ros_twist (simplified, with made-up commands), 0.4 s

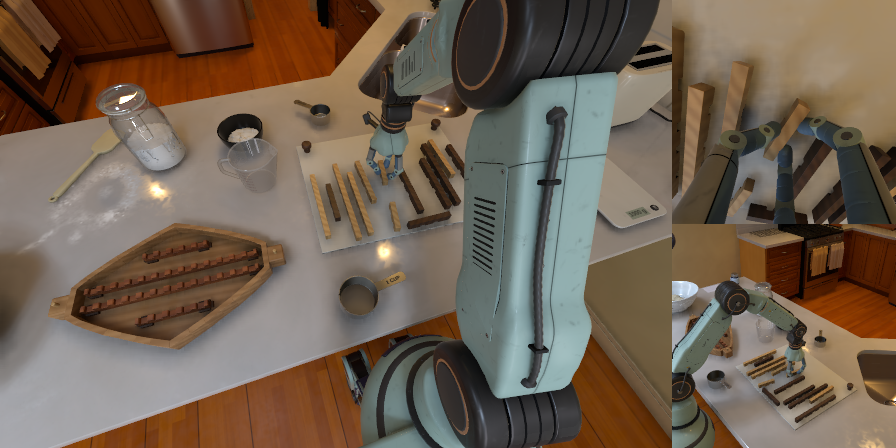R 495 -92 32, 0 0 -100, -19 -98 1, 24, tips 0 -12 148, 20 13 147, -20 13 147. Base. Camera 37 190 596, 49 -15 -86, -30 -96 0

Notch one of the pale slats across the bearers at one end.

twist: {linear: {x: -0.004, y: 0.016, z: 0.082}, angular: {x: 0.00, y: 0.00, z: 0.02}}
gripper: {position: 0.009}
thumb: {thumb_x: 0.000, thumb_y: 0.000, thumb_z: 0.000}
index: {index_x: 0.000, index_y: 0.000, index_z: 0.000}
middle: {middle_x: 0.000, middle_y: 0.000, middle_z: 0.000}
cmd_vel: {linear: {x: 0.000, y: 0.000}, angular: {z: 0.000}}
